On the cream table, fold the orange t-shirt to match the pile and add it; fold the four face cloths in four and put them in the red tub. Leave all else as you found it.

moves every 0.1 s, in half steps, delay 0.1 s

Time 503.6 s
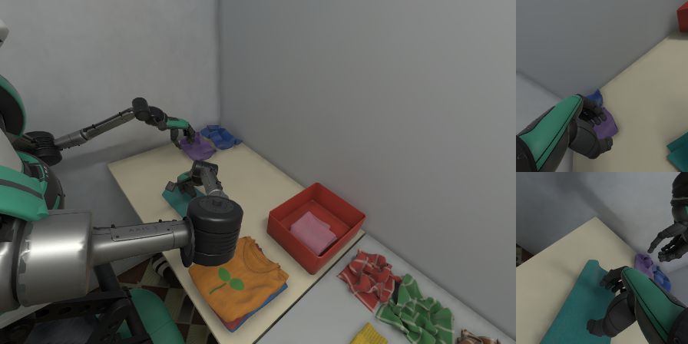C539 R449664410499600501434498575067t515506624i521587625m504588625r487589622l472590609e487586317 L438639461511599509426514435031t515476624i521430625m504431625r488430621l473427609e339619410

R500516500
hold
hold
hold
R500500500
R502506499
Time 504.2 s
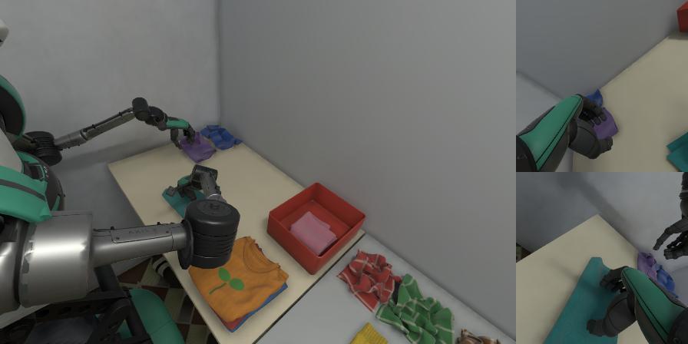C539 R449667410499600502434498575067t515506624i521587625m504588625r487589622l472590609e486587318 L437639461511599509426514435031t515476624i521430625m504431625r488430621l473427609e339619410

R504512498
R503512496
R499508498
R500508500
R500510500
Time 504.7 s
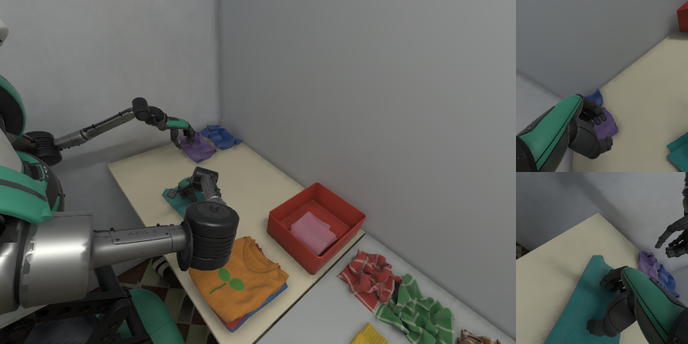C539 R449669409499600502434498575067t515506624i521587625m504588625r487589622l472590609e486589318 L437639461511599509426514435031t515476624i521430625m504431625r488430621l473427609e339619410

hold
Ri500501500
hold
Rt500500501
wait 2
Ri500502500
Ri500499500r500496500l500497501
Rt500507500i500495500m500498500r500493500l500494501
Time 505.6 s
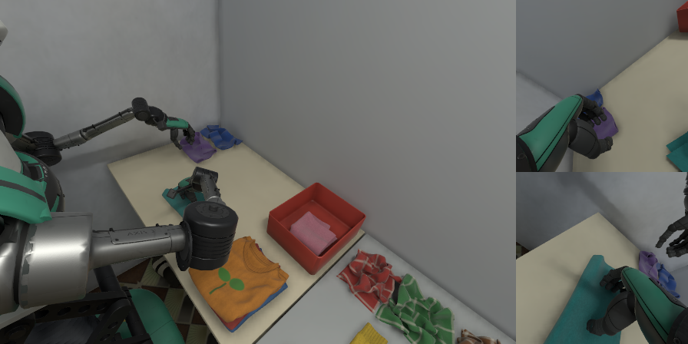C539 R449669410499600502434498575067t515506625i521587625m504588625r487588622l472590609e486589318 L437639461511599509426514435031t515476624i521430625m504431625r488430621l473427609e339619410

Rt501515499i500490500m500496500
R501506497t501520499i500489500m500494500
Rt501520498i500489500m500493500r500496500l500496500
R499508498i500491499m500492499r500492500l500492500
Rt500505499i500494499m500495500r500494500l500494500
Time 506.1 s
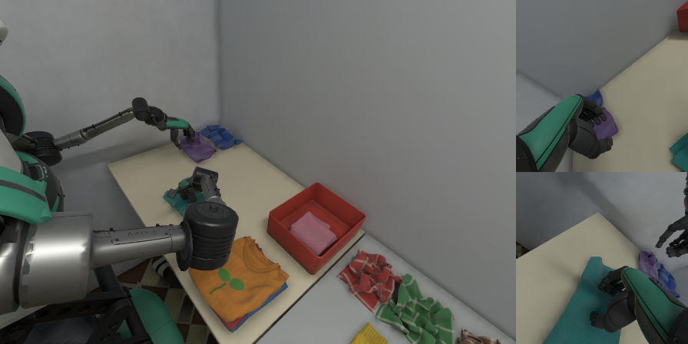C539 R449669409499600502434498575039t516524624i521576625m504581625r487580622l472582610e486589318 L437639461511599509426514435031t515476624i521430625m504431625r488430621l473427609e339619410

Rt500495500i500501500m500499500r500499500l500499500
Rt499488501i500507501m500504501r500505500l500506500
Rt499486502i500509501r500506500l500507500
Rt500486501i500509500m500505501r500505500
Rt500488501i500507500
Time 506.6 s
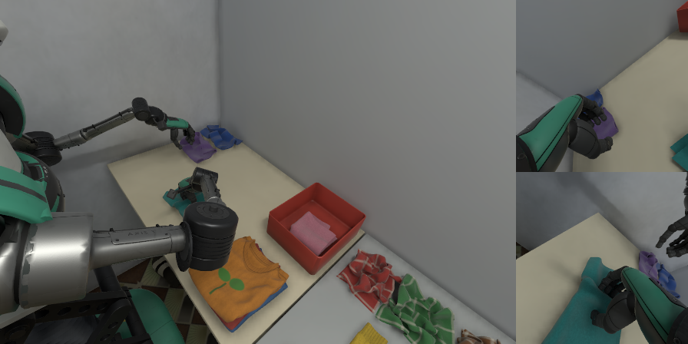C539 R449669410499600502434498575047t515518624i521579625m504580625r487581622l472584610e486589318 L437639461511599509426514435031t515476624i521430625m504431625r488430621l473427609e339619410

Rt500490500
Rt500492500i500503500
Rt500502500i500499500r500496500l500496500
Rt501512499i500495500m500498500r500495500l500495500
Rt501521498i500491500m500495500
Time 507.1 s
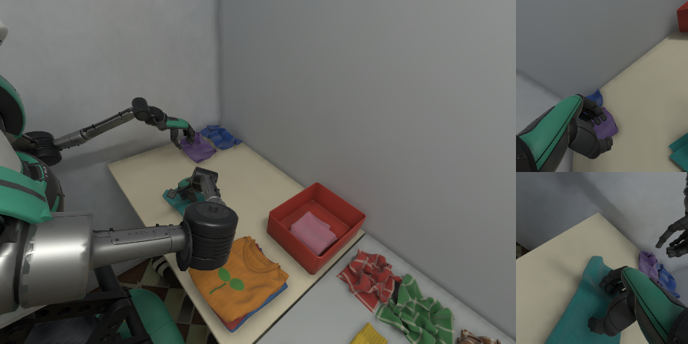C539 R449669409499600502434498575058t514510624i521583625m504582625r487580622l472582610e486589318 L437639461511599509426514435031t515476624i521430625m504431625r488430621l473427609e339619410

Rt502523497i500489499m500494499
Rt502519497i500490499m500493499r500497500l500497500
Rt501509498i500492499m500494499r500494500l500494500
Rt500502500i500496500m500496500r500495500
Rt499493502i500500501m500499501r500499500l500499500
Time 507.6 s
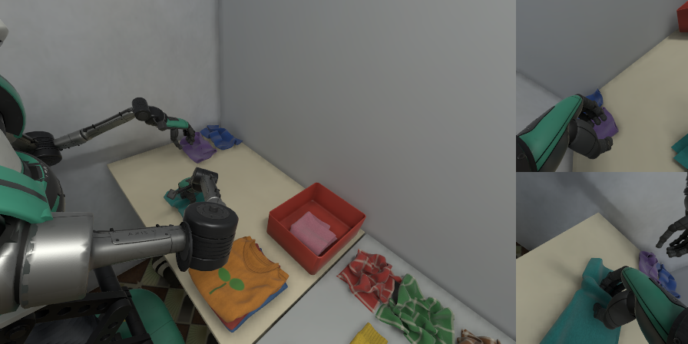C539 R449669409499600502434498575023t516535621i521571625m504574624r487574622l472576610e486589318 L437639461511599509426514435031t515476624i521430625m504431625r488430621l473427609e339619410

R502508499t499486503i500504501m500501501r500503500l500503500
Rt499485503i500505501m500502501
Rt499486502i500505500
Rt499487501i500505500m500502501
R503508496t500488501i500504500m500502501
